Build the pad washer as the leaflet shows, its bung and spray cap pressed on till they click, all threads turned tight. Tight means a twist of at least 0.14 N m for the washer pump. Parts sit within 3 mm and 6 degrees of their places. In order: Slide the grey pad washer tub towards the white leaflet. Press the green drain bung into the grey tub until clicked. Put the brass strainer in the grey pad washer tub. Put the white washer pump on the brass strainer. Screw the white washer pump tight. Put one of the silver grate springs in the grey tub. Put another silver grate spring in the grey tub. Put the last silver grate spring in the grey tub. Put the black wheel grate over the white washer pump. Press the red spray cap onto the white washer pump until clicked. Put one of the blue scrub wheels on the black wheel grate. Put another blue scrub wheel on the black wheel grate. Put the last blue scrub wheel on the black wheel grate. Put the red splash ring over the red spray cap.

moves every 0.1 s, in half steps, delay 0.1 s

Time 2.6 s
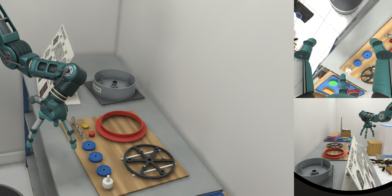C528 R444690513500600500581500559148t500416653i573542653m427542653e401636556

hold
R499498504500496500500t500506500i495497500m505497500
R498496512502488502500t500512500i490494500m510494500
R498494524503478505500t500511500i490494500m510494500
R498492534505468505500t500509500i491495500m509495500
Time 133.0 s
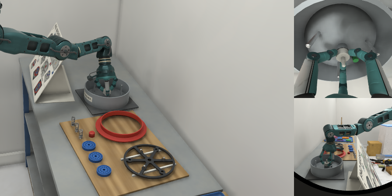C528 R479717659512597520481482597033t500474652i521512652m479512652e427649615

Rm513491494
Rm513491494
R498498498500500500500
hold
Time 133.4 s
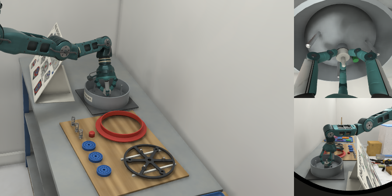C528 R479717659512597520481482597033t500475652i521512652m479512652e426649614

hold
Rm513491493
Rt500509497i490493496m512492494
Rt500504499i495497498m506496498
R498500500502494502500t500499500i501500500m500500501
R498500500502492502500m499501500
R498500500500492502500t500498500i502501500m499501500
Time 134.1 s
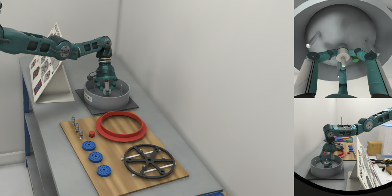C528 R479717659511597521479482596035t500473652i522513652m478513653e426650614

R502500500500466500500t500498500i502501500m499501499
R504500502502428500500
R504502500502404500500
R504498500502396500500
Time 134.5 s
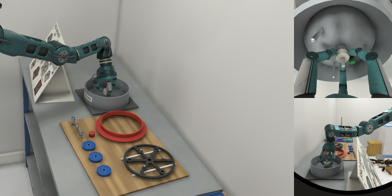C528 R479718659502597523446481582039t500471652i524514652m476514653e425660610

R502498500502392500500i501501500m499501500
R502500500502392498500m498501500
R504502500502392498500m498501500
R504500502500392498500
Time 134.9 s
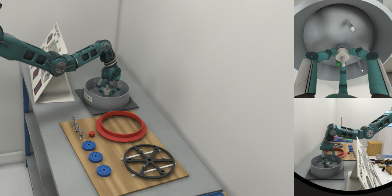C528 R479717659484597518403481517041t500471652i525514652m475514653e426665604

R502500502500398498500
R502498502502406500500t500499500i501500500
R502500500502434500500
R502500500502472500500
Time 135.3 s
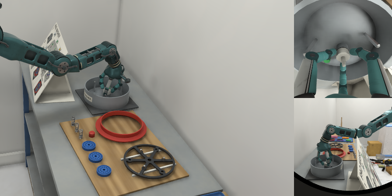C528 R480717659476597504417482448042t500471652i525515652m474515653e430660604

R500500500500494500500
R500498500
Rm501500500
R500502498500502500500t500504500i496498500m504497500
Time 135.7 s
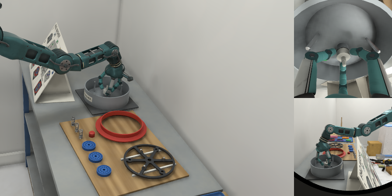C528 R480717659476597502421482442043t500470652i526515652m474515653e430660604

R500500500500504498500
R500500500498506498500t500504500i496498500m505497500
R498500500498508500500t500504500i496498500m504498500
R498500498500532500500t500501500i498499499m502499499
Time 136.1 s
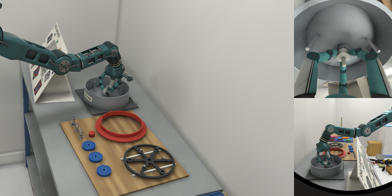C528 R480717659477597503418482445036t500474652i523513653m478513653e430661604

R498502496500570500500t500505498i493496497m507496497
R498502496500596500500t500509496i488493494m512493494
R498502498500606500500t500511495i487492494m514492493
R496500498500608500500
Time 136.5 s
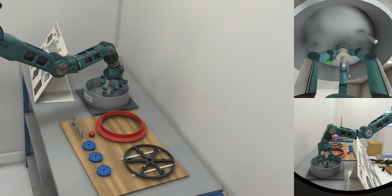C528 R480718659482597515402482496033t500474652i521512652m479512652e425665604

R496500498500606500500t500510496
R496500500500606500500
R496500500500608500500m513492494
R496500500500602502500
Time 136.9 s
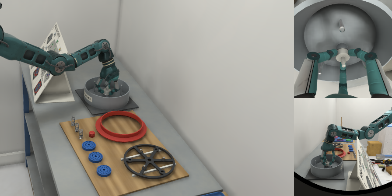C528 R479718659499597524430482569033t500474652i521512652m479512652e424661609

R496500500500590502500
R498500500500566500500
R498498500500532500500
hold
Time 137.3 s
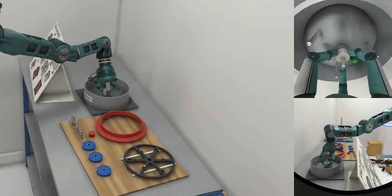C528 R479718659512597520479482596033t500474652i521512652m479512652e426650614

hold
R500500500500496500500t500508498i491495497m510494496
R500500500500494500500t500503499i497498499m503498499
R500500500500492500500t500499500i501500500m499500500
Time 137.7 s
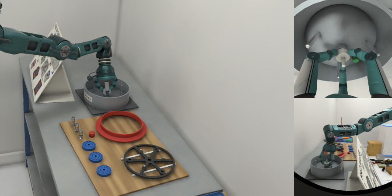C528 R479718659512597520480483596033t500474652i521512652m479512652e426649615

R500500500500486500500t500499500m499501500
R500500500502458500500t500498500i501501500m499501500
R502500500502424502500t500498500i502501500m499501500
R504500500500404500500
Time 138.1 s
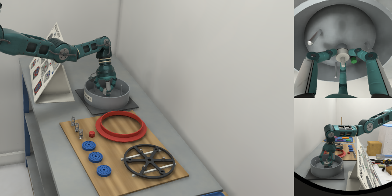C528 R479718659506597523457482589038t500472652i523513652m476514653e425658611

R506498500500396500500t500499499
R504500500500392500500m498501500
R504500502502392500500i501501500
R502500500502392500500t500500501
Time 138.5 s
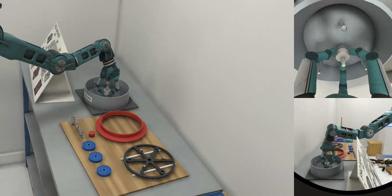C528 R479718659488597520407482532041t500471651i524514652m475514653e425664605

R502498502500392500500i502501500
R502500502500400498500t500500501
R502500502502410498500t500499500
R502500500502442500500
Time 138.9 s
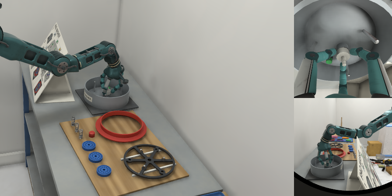C528 R479718659477597506411482457043t500470652i526515652m474515653e429661604

R502498500502478500500
R500500498500496500500
hold
Rt500501500i499500500m502499500
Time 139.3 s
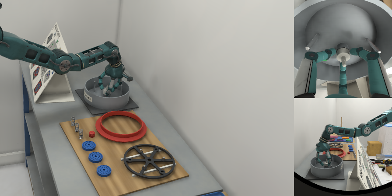C528 R480717659476597502421482442044t500469652i526515652m474515653e430660604

R500500500500504500500t500504500i496498500m505497500
R500502498500506500500
R500502498498506500500t500504500i496498500m505497499
R500500500498508500500t500504500i496498500m501500499
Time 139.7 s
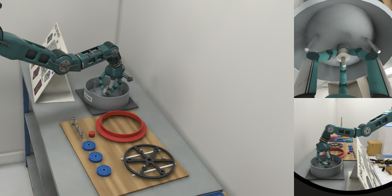C528 R480718659476597502419482445036t500473652i523513652m478513653e430660604

R500500498500538500500t500501500i500500501m502499499
R498500496500578500500t500504499i495497498m507496498
R496500496500600500500t500507497i490494495m512493495
R498500498500606498500t500511495i486492493m516491493
